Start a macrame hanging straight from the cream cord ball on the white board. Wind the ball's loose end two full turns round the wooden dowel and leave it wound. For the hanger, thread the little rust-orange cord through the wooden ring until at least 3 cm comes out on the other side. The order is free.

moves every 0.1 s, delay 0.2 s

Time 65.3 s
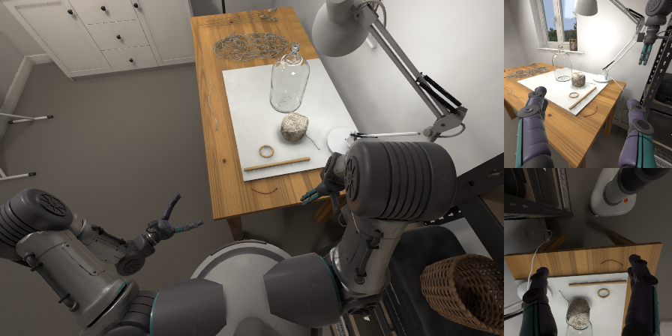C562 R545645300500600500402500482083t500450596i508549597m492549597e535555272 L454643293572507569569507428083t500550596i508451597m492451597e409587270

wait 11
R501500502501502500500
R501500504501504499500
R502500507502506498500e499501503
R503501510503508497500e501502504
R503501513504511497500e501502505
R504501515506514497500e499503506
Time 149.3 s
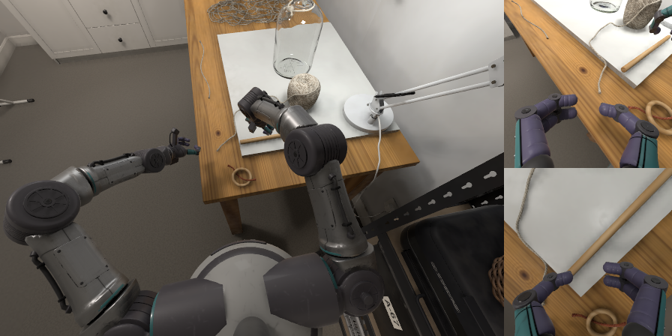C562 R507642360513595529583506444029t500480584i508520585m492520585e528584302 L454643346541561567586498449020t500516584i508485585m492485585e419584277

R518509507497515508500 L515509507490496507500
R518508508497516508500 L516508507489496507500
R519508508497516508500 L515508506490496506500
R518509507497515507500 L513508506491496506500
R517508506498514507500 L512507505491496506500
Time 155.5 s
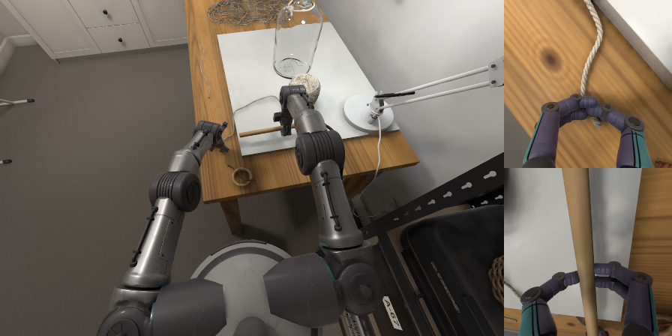C562 R525651367498599514520514403011t500488584i508510584m492510584e532595307 L470666359505593535582516445000t500504584i508503584m492495584e457610292

hold
L501501495497501500500
L501499490495502500500
L502499484493504500500
L502499481491505501500
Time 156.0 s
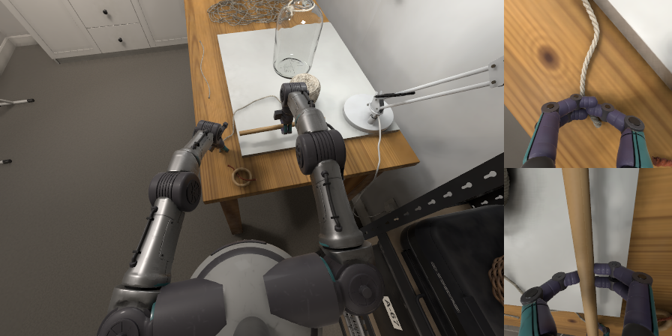C562 R525649367498599514520514403011t500488584i508510584m492510584e532595307 L470666357506595532581514443000t500504584i508503584m492496584e457608292

L501500481490505501500t500496497i500501499m500504498
L501500483491504500500t500497498i500500499m500503499
L502499486493504500500
L501499489494503501500
L500500493i500501500
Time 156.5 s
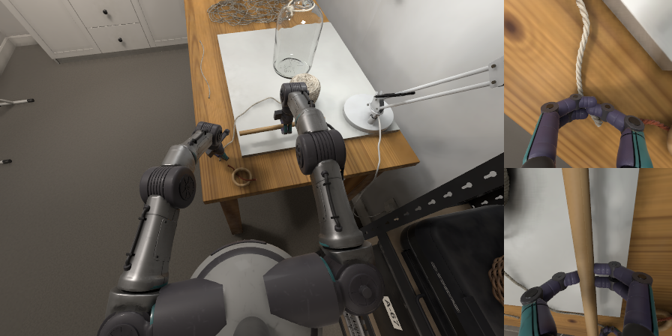C562 R525649367498599514520514403011t500488584i508510584m492510584e532595307 L471666348507598517576506436000t500504584i508502584m492496585e456602292

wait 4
Lt500497498
Lt500501499i500496500m500499499
Lt500506500i500489501m500494500
Lt500509500i500486501m500491500
Lt500509500i500488500
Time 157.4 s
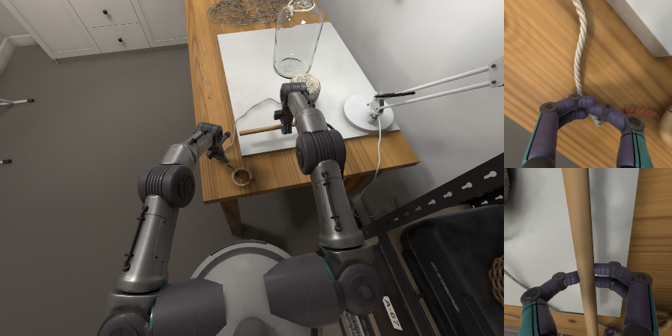C562 R525650367498599514520514403011t500488584i508510584m492510584e532595307 L471666346506599513575504434000t500505584i508499584m492495585e456601291

Lt500505500i500493500
hold
hold
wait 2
L500496500500498500500
L500492501500496500500
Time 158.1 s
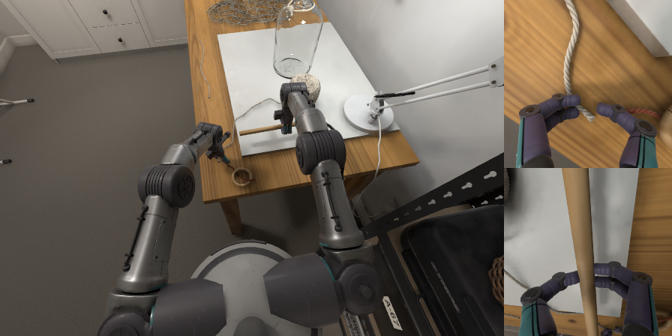C562 R525650367498599514520514403011t500488584i508510584m492510584e532595307 L471666346506599513575504434015t500514584i508488585m492487585e456601291

L500494501500492500500
L499498501500487499500
L498499501500485499500
L498499502500484500500
L498499502500483500500
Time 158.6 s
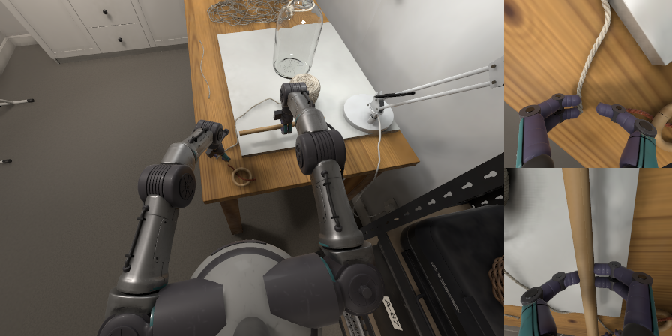C562 R525650367498599514520514403011t500488584i508510584m492510584e532595307 L470664347505599513584503446015t500514584i508487585m492487585e456600291

L498499502500483500500
L498499501500484500500
L499500501500485500500
L499500502500486500500
L499499501500488500500
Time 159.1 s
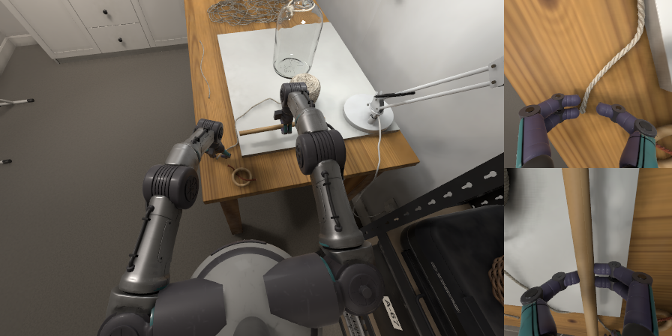C562 R525650367498599514520514403011t500488584i508510584m492510584e532595307 L469664348501599514596503472015t500514584i508487585m492487585e458601291

L499499501500490500500
L499499500500492500500
L499500500
L500500500500499500500
hold
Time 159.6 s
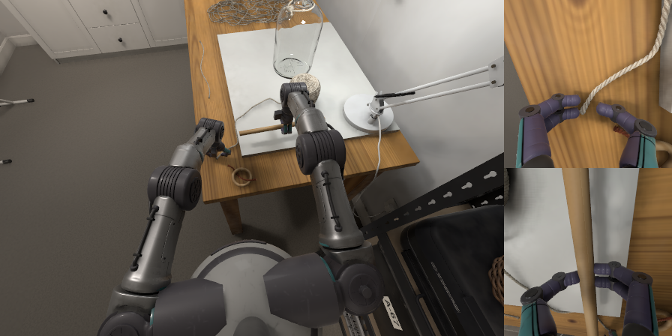C562 R525650367498599514520514403011t500488584i508510584m492510584e532595307 L469664348498599514600503494015t500514584i508487585m492487585e459602291

hold
L500500500500503500500
L500500501500507501500
L500500501500511501500
L501500501500514501500
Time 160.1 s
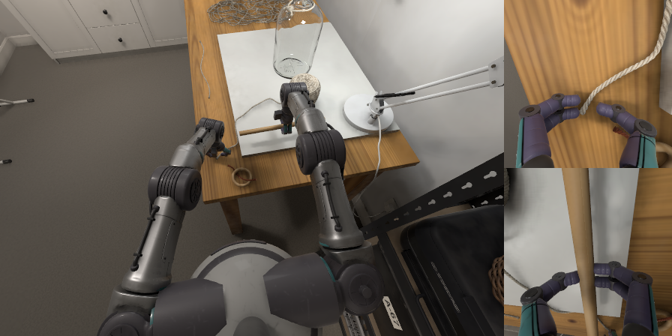C562 R525650367498599514520514403011t500488584i508510584m492510584e532595307 L469664348498599514600503491015t500514584i508487585m492487585e459603291

L501500501500515501500
L501501501500515501500
L501501501500515501500
L501500501500514501500
L501500501500512500500
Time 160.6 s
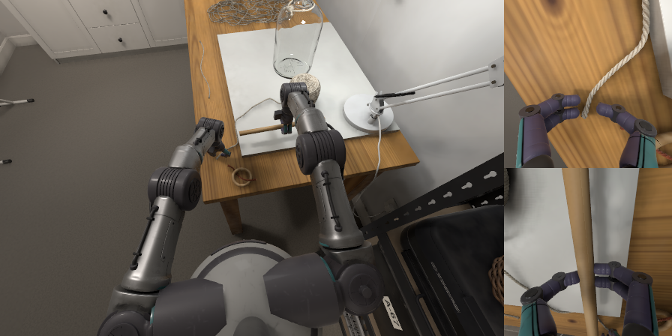C562 R525650367498599514520514403011t500488584i508510584m492510584e532595307 L469664349500599514594505465015t500514584i508487585m492487585e459605291

L501501501500511500500
L501501500500509501500
L501501500500507501500
L500504500
L500507500
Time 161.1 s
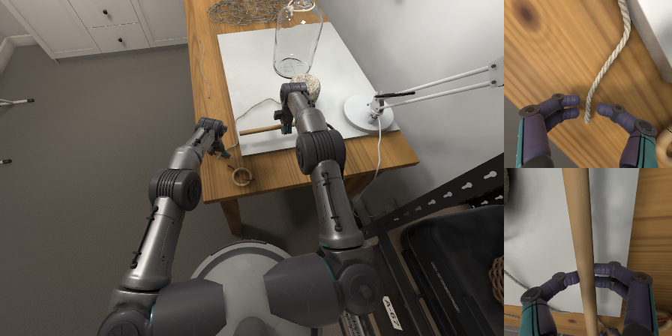C562 R525650367498599514520514403011t500488584i508510584m492510584e532595307 L470665350502599514584506446015t500514584i508487585m492487585e458606292

L500505500
hold
hold
Lt500496501i500504500m500503500
Lt500494501i500505500m500505500
Li500505500
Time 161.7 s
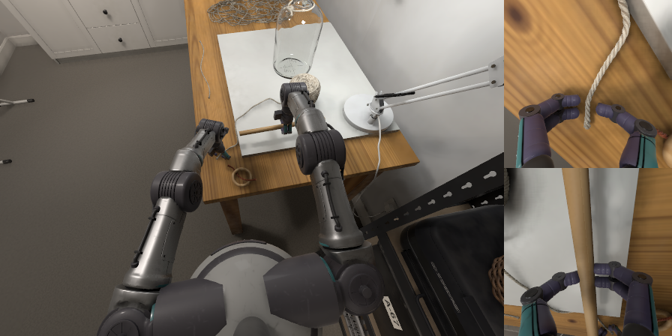C562 R525650367498599514520514403011t500488584i508510584m492510584e532595307 L470666350502599514583506445014t500513584i508488585m492487585e458608292

Li500505500m500505500
Lt500498501i500505500m500505501
Lt500498501i500505500
Lt500497500i500505499m500505500
Lt500496500i500506499m500505500
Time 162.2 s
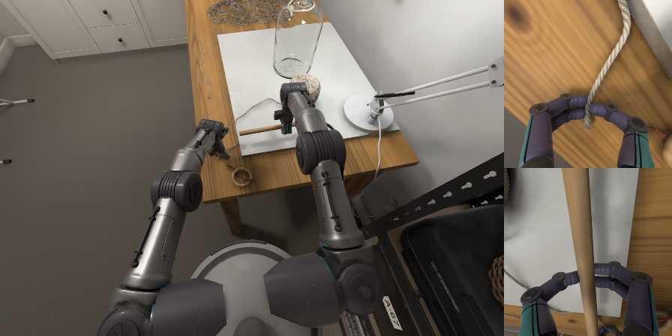C562 R525649367498599514520514403011t500488584i508510584m492510584e532595307 L470666350502599514583506445001t500507584i508495585m492494585e458608292

Lt500496500i500506499m500505500
Lt500501500i500506499m500505500
Li500502498m500506499
Lt500500499m500506499
Li500502498m500501499
Lt500496497i500505497m500502498
Lt500494496i500506497m500504497
Lt500494497
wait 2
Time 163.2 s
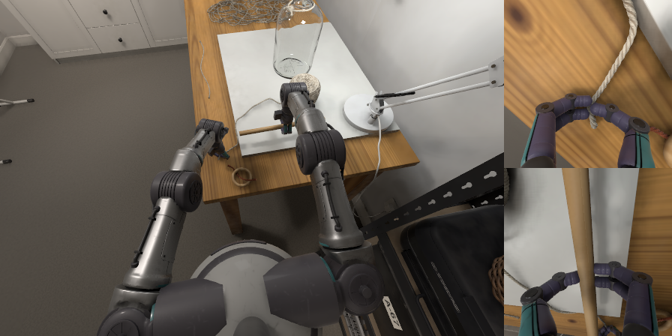C562 R525649367498599514520514403011t500488584i508510584m492510584e532595307 L470666350502599514583506445000t500508584i508498585m492497584e458608292

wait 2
R500497500 L500493496501502499500
R500495500 L501484493501503498500e491470498
R500492499 L504481490502507496500
R500491499 L508483487503511495500t500495497i500505497m500504498
R500489499 L511484485504514494500t500497498i500503498m500503499
R500488499 L513485484504515492500m500502499
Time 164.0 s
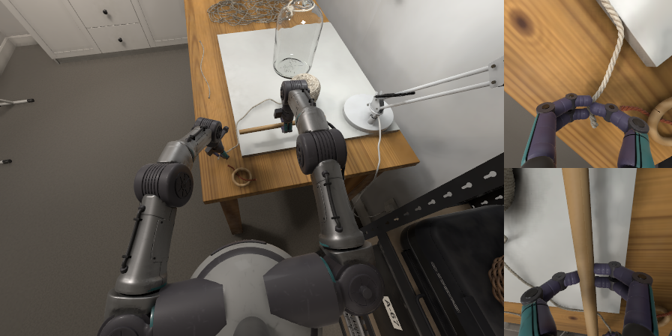C562 R525647367498599514520514403011t500488584i508510584m492510584e532594306 L471661347507598516578504438000t500508585i508499585m492497585e455598291

R501486498499500500500 L513486484504515492500
R502485497499501500500 L513486485504515492500
R504485494498501500500 L513486485504516492500
R505485491497501499500 L514486484504516492500
R507486490496501499500 L520484481504514492500
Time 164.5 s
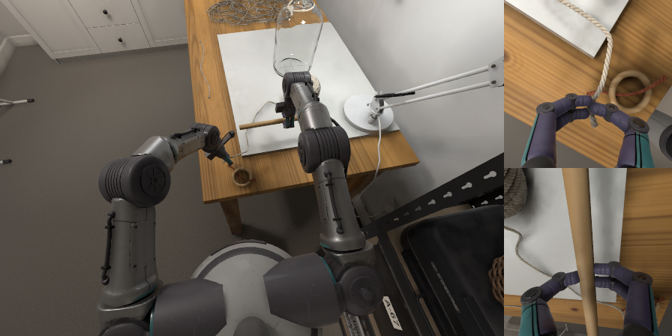C562 R526639365498599512519512403011t500488584i508510584m492510584e532589305 L479652337528594519556500417000t500508585i508499585m492497585e447583286

R508487488496502499500 L527483478505512491500
R509487487496502499500 L534482475505510490500
R509487487495501499500 L538481474504507490500
R509489487495501499500e498490494 L539481474503506490500
R508490488496502499500e495491494 L536480476503505491500
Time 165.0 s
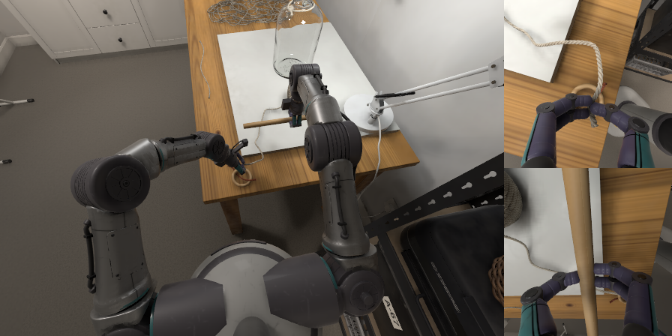C562 R530632359500600504517504401011t500488584i508510584m492510584e534582302 L495642325547586519537500407000t500508585i508499585m492497585e444576281

R504493493e497494496 L521469481501498497500
R501497498499500500500 L506457487499491503500
L500450494498487504500
R500500500500499500500 L499448501499485502500
R500500501500498500500 L500449508500484501500
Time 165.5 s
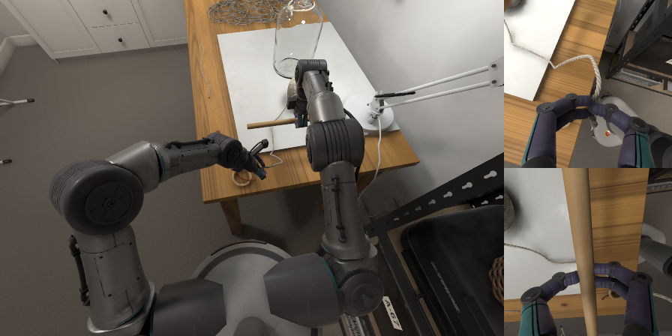C562 R532629356501600500515500401011t500488584i508510584m492510584e532579300 L504623317548584524544500410000t500508585i508499585m492497585e449563270

R500499501500497500500 L500451514500484500500
R501500501500497500500 L500453520501484498500
R500500501500497500500 L499456525503484496500
R500500502500496500500 L498462532505487495500
R500500502500496500500 L498469539507490494500
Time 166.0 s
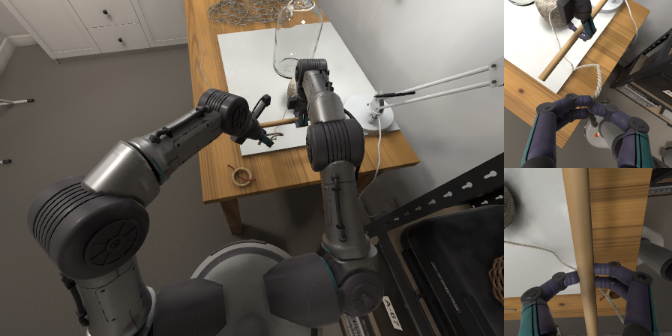C562 R533629356501600500520500402011t500488584i508510584m492510584e533580301 L504597325541583539569500428000t500508585i508499585m492497585e457558262

R501499502500496500500 L499477545509492493500
R501499501500496500500 L499483547510493492500m500503498
R500499501500496500500 L498492544512493491500t500496498i500504498
R500500501500497500500 L497499540513492491500t500495497
R500500501500497500500 L496506536514492491500t500496498
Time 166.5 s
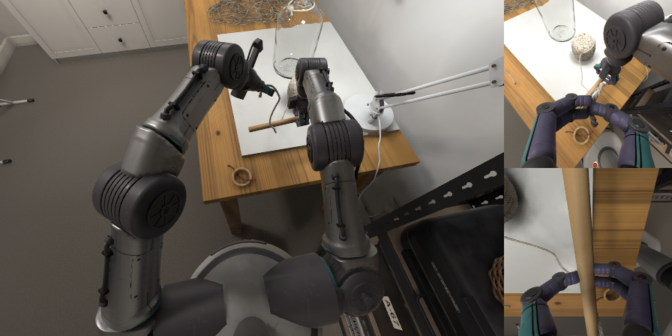C562 R533629357501600500528500404011t500488584i508510584m492510584e533581301 L504586349544569557579500439000t500508585i508499585m492497585e462570275

R500500501500497500500 L495514535514493491500t500497498i500503498
R500499501500497500500 L495523535514493491500
R500499501500496500500 L495530534514493492500
R500499501500496500500 L495538529513494493500
R500499501500497500500 L494544524511496494500
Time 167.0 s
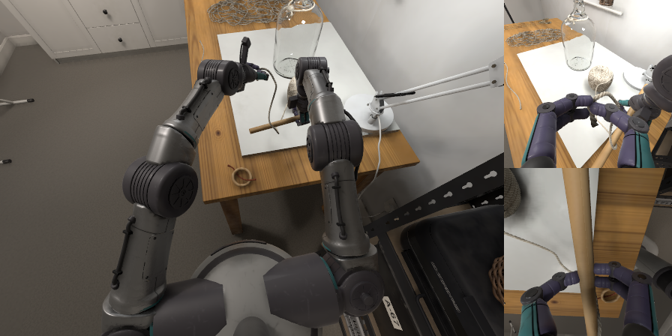C562 R533629358501600500534500406011t500488584i508510584m492510584e534583302 L501595369544544578587500451000t500508585i508499585m492497585e462582284

R500500501500497500500 L496548515507501496500
R500500501 L499549507504506498500
R500500500500499500500 L501546500502509499500
R500499500500499500500 L502542496501511500500
R500499500 L503535494502510499500
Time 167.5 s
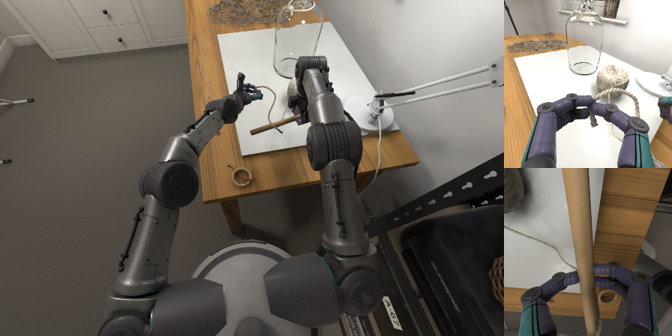C562 R533629358501600500538500407011t500488584i508510584m492510584e534584303 L500620376551531580585500447000t500508585i508499585m492497585e456599291

L502528495504507497500
L500516497503504498500
hold
hold
hold
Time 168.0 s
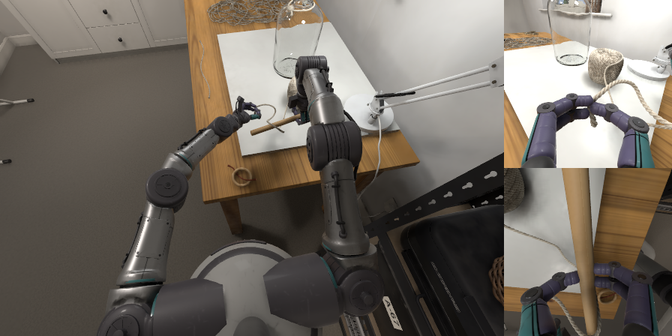C562 R533629358501600500538500408011t500488584i508510584m492510584e534584303 L501633374560527575578500438000t500508585i508499585m492497585e451611292

hold
hold
L501499499
hold
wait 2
R500499499500501500500 L501511496503505498500
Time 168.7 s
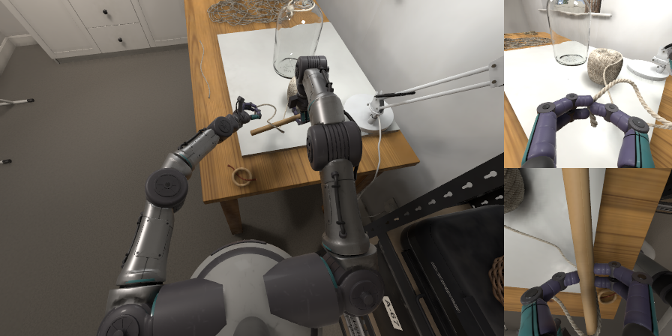C562 R533629358501600500538500408011t500488584i508510584m492510584e534584303 L501633374560527575578500438000t500508585i508499585m492497585e451611292

R500499499500502500500 L501524490505509496500
R499500499500503500500 L501532485505512495500
R500500498500503500500 L502534480505514495500
R500499498500503500500 L503530478502515499500
R500499498500504500500 L504522478498517503500
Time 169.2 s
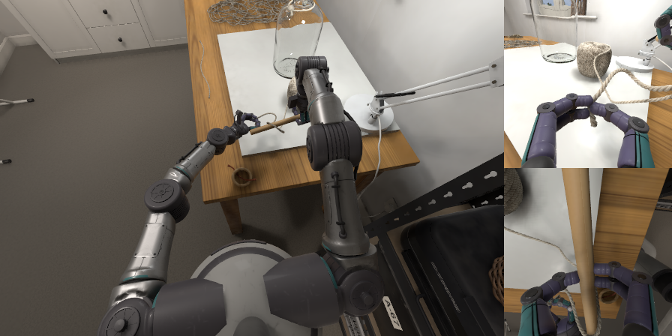C562 R533629358501600500535500406011t500488584i508510584m492510584e534583302 L502645368574518565566500425000t500508585i508499585m492497585e448627290

R500500498500504500500 L505517476497517505500
R500500498501504500500 L505513473497517505500e489505497
R499499497500505500500 L507508466497517505500
R500499497500506500500 L508505460497516506500
R500500498500505500500 L509502461496513509500
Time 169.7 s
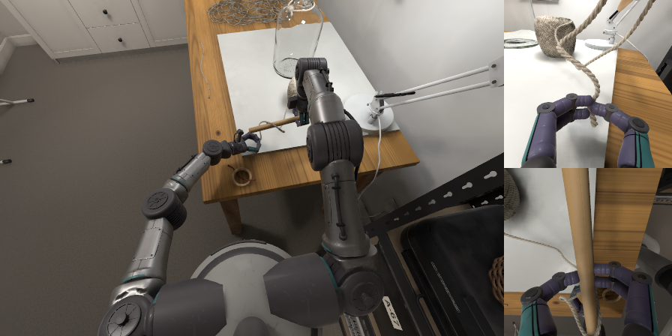C562 R533629357501600500527500404011t500488584i508510584m492510584e533581301 L505654353588526539540500408000t500508585i508499585m492497585e442631288

R500499498500504500500 L509498466495509513500
R500499498500503500500 L508495470495507515500
R499499498500503500500 L506493471496506516500
R499500498500503500500t500510493i500491496m500492496 L505488471496504517500
R500500498500503500500 L504482472496502517500
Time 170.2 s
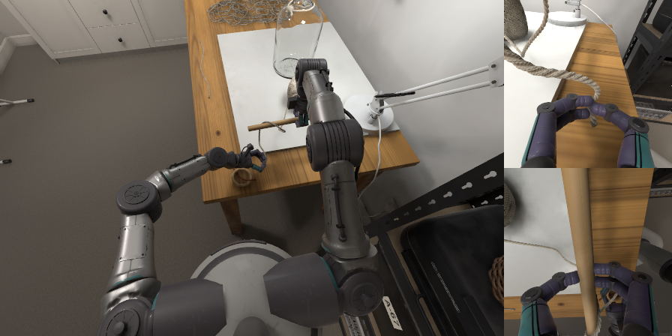C562 R533629356501600500520500402011t500488584i508510584m492510584e533580301 L509653334585549520523500403000t500508585i508499585m492498585e433616290

L503478474495500517500
R500499499500502500500 L502475476495498517500
L501472480496496517500
L501468483496493516500e522452480
L501460487496491512500
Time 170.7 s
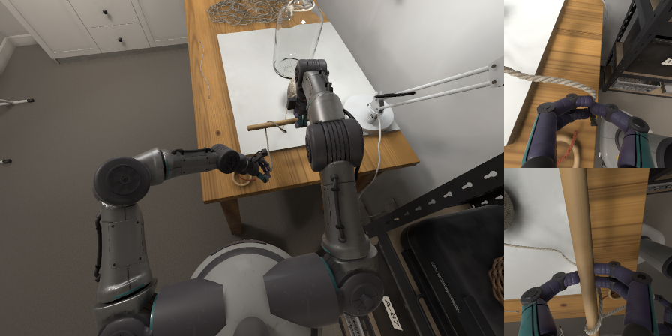C562 R532629355501600500516500401011t500488584i508510585m492510584e532580300 L510642320564575516525500403000t500508585i508499585m492498585e442584286

L501454492497489509500
L499451500498486505500
L497451507499484501500
R500500501500498500500 L495453515500483500500
R500500501500497500500 L495456521500483500500
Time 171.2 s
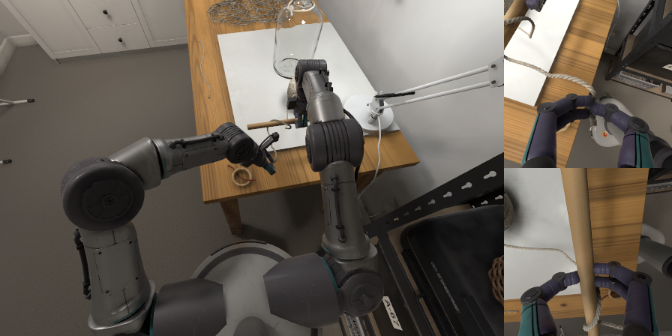C562 R532630356501600500516500401011t500488584i508510585m492510584e532580300 L509618318548584525547500412000t500508585i508499585m492498585e448566273

R501500501500497500500 L496461529501484499500
R500499502500496500500 L496466536503486497500
R500499502500495500500 L496474542505487495500m500502499
R500500502500495500500 L496483546508488493500
R501500502500495501500 L495493548510490491500
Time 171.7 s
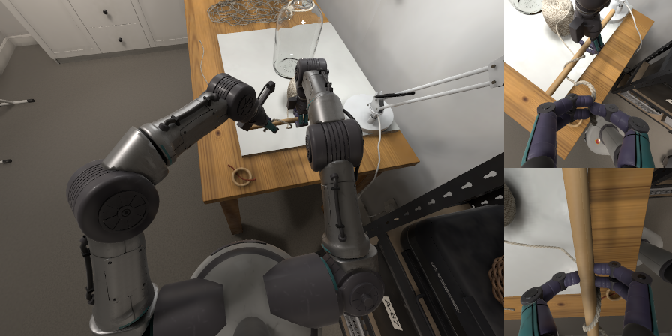C562 R533629356501600500523500403011t500488584i508510585m492510584e533581301 L507598336542581541570500429000t500508585i508499585m492498585e456567273

R501499502500494500500 L493501549512492490500t500496497i500503498
R500499502500495500500 L491511546513494490500m500503498
R500500502500495500500 L490519540514495490500t500495497i500504498
R500500502500495500500 L489529535513497490500t500496497i500503498
R500499501500496500500 L489537530512499491500t500497498i500502499m500502499
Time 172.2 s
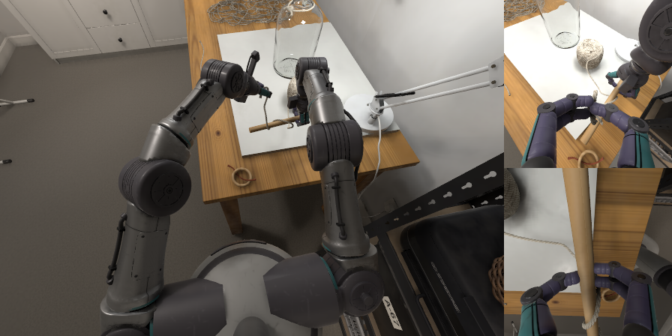C562 R533630358500600500532500405011t500488584i508510585m492510584e534583302 L503601361548562563579500439000t500507584i508500585m492498585e459581284

R500499501500496500500 L491544522511501492500
R500500501500497500500 L493548514509504493500
L497550506509508493500
Rt500511493m500490495 L500550500510510492500
R500499499500501500500 L501546492509511492500
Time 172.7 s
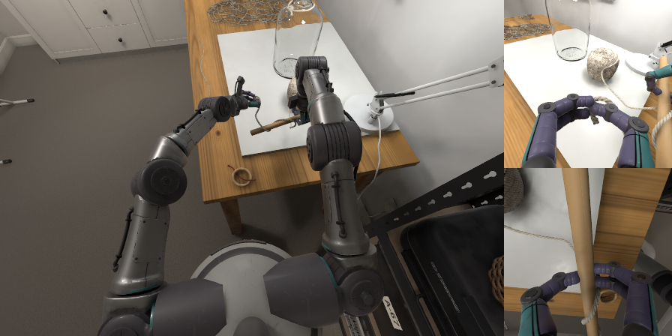C562 R533630358500600500538500407011t500488584i508510585m492510584e534584303 L499625372560540569576500435000t500507584i508500585m492498585e451601292

R500499498500502500500 L501542487508512492500
R500499498501503500500 L503537481507515493500i500502499
R500499498500505500500 L504533476505516495500
R500499498500505500500 L506526471503517497500
R500500497500505500500 L507519468501518499500e489519492
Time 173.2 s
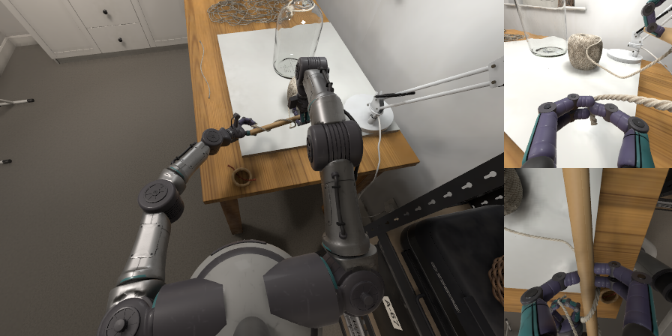C562 R533630358500600500533500406011t500488584i508510585m492510585e534583302 L501647364580523556558500418000t500507584i508501584m492498585e444627290

R500500497500506500500 L509511463499518501500t500497498e483511493
R499499497500506500500 L510504460498517503500e478502495
R499499497500506500500 L509498464497514508500
R500499498500505500500 L507494470496510513500
R500499498500503500500 L506492474495507515500
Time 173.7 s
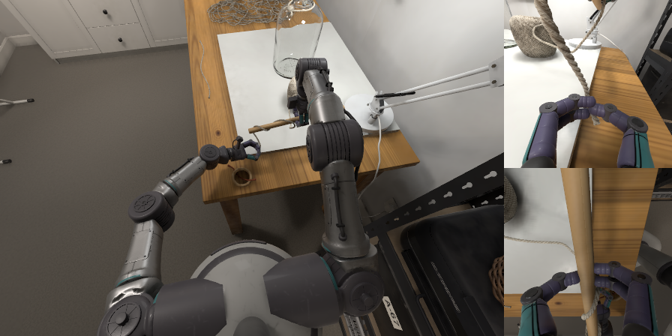C562 R533629356500600500523500403011t500488584i508510585m492510585e533581301 L506652344592528529530500405000t500506584i508502584m492498585e434629287

R500500498500503500500 L506489476495505516500
R500500498500503500500 L505485478496504517500
R500500498500503500500 L505481478496503517500
L504479480496501516500
R499499499500502500500 L504478484496499514500
